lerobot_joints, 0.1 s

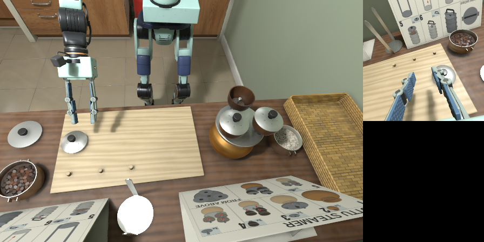R joints 67 55 49 98 113 -7 18, 664 -281 131, 72 1 -70, 1 -100 1, 45. Torso joints 377. Camera 1025 -44 684, -52 12 -85, 8 99 9
{"j1.pos": 67.4, "j2.pos": 54.6, "j3.pos": 49.1, "j4.pos": 98.0, "j5.pos": 112.5, "j6.pos": -7.0, "j7.pos": 17.8, "grip.pos": 33, "t1.pos": 377.4}

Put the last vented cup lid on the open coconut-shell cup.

{"j1.pos": 70.7, "j2.pos": 59.0, "j3.pos": 51.0, "j4.pos": 94.2, "j5.pos": 115.8, "j6.pos": -9.3, "j7.pos": 10.6, "grip.pos": 33, "t1.pos": 377.3}
